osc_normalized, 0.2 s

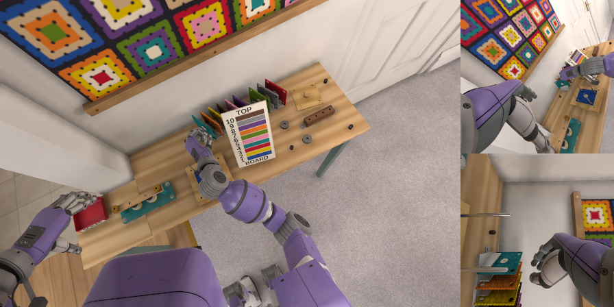R 631 -129 170, 65 -55 -53, 74 62 27, 12, tips 14 33 124, 23 60 126, 6 60 125, -10 40 66. L 441 198 406, 17 0 -98, -81 58 -14, 96, tips 15 12 123, 21 -106 124, 4 -106 125, -13 -107 122. Base. Camera 229 -174 926, 37 -1 -93, -42 -89 -16

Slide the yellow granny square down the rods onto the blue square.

[0.052, -0.029, -0.006, 0.162, -0.025, -0.156, 0.74, 0.000, 0.000, 0.000, 0.000, 0.000, 0.000, 0.000, 0.000, 0.000, 0.000, 0.000, 0.000, 0.000, 0.000, 0.000, 0.000, 0.000, 0.000, -1.00, 0.000, 0.000, 0.000, 0.000, 0.000, 0.000, 0.000, 0.000, 0.000, 0.000, 0.000, 0.000, 0.000, 0.000, 0.000]
